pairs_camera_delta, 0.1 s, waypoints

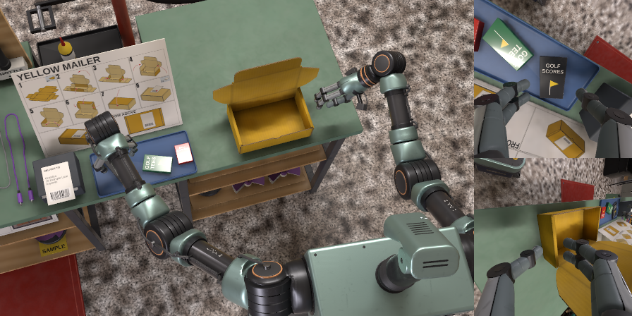R 258 -160 1793, -63 39 67, -74 -5 -67, 31, tips 0 -24 145, 12 24 147, -12 23 146. L -344 5 1752, -3 33 94, -75 61 -24, 72, tips 0 45 146, 12 -44 146, -12 -44 147. Base. Camera 2583, 4 -34 -94

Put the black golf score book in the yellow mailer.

R: position x=-1 y=+0 z=+0 rotation rx=+0.0 ry=+0.6 rz=-0.3 grip=+1 thumb thumb_x=+0 thumb_y=+1 thumb_z=+0 index index_x=+0 index_y=-1 index_z=+0 middle middle_x=+0 middle_y=+0 middle_z=+0 | L: position x=-1 y=+4 z=+13 rotation rx=+0.0 ry=+0.1 rz=+0.2 grip=+1 thumb thumb_x=+0 thumb_y=+0 thumb_z=+0 index index_x=+0 index_y=+0 index_z=+0 middle middle_x=+0 middle_y=-1 middle_z=+0 | base forward=+0 left=+0 turn_left=+0.0
